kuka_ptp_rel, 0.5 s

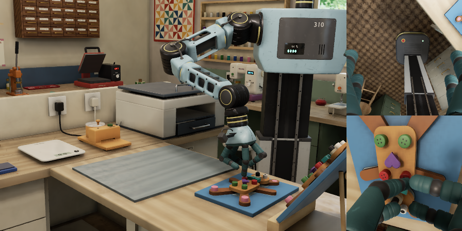R joints 48 59 -73 102 -114 61 -6, 463 -240 58, 17 17 -97, -64 -73 -24, 0, tips 1 3 131, 19 13 106, -19 13 106, -19 -12 106. L joints 109 39 -83 109 -69 103 -16, 393 115 400, 0 0 -100, 0 -100 0, 112, tips 19 66 131, 19 -66 131, -19 -66 131, -19 66 131. Torso joints 854. Base. Camera 1587 -415 455, -98 -3 -21, -3 100 2

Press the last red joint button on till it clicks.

R: PTP_REL {A1 1.29, A2 3.23, A3 1.17, A4 9.09, A5 -0.69, A6 4.08, A7 5.58}
R: SET_thumb({thumb_x 0.2, thumb_y -1.3, thumb_z 1.0})
L: PTP_REL {A1 0.24, A2 0.84, A3 0.33, A4 1.43, A5 0.38, A6 -0.05, A7 0.68}
